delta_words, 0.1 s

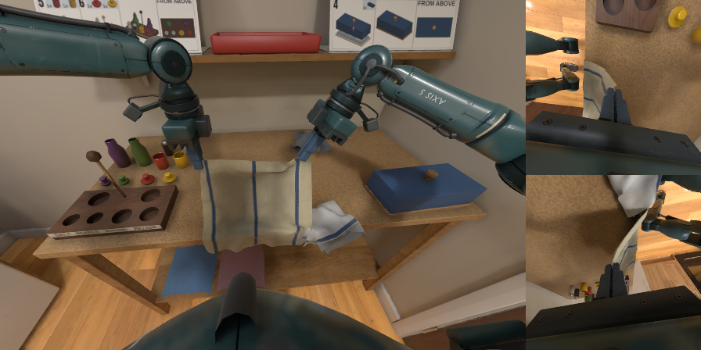R 101 250 359, -47 88 -7, 16 0 -99, 2. L -155 257 336, 0 100 0, -2 0 100, 2. Base. Head -6 41. Camera 476, 0 66 75, 100 0 0

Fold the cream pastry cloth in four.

R left 1 down 10 away 13 tipaway 0 close 2 L left 1 down 10 away 13 tipaway 0 close 2 B500500500 E501500
